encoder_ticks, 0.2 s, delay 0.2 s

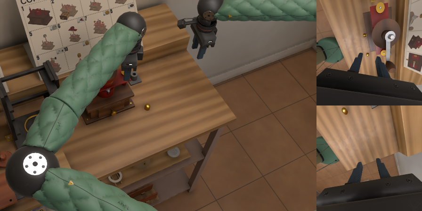R joints 124 19 -124 89 -56 71 148, 826 -4 982, 0 0 -100, 100 -4 0, 41. L joints 115 51 -105 102 105 -91 123, 775 290 1016, 1 0 -100, 96 -28 1, 38. Torso joints 512. Camera -17 624 2065, 49 -30 -82, -36 -93 12
3455,2259,638,3065,1406,2859,3729,41,3355,2630,856,3209,3242,1013,3448,38,512

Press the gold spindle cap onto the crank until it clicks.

3454,2259,638,3064,1405,2859,3729,41,3289,2615,851,3265,3197,1071,3244,38,513
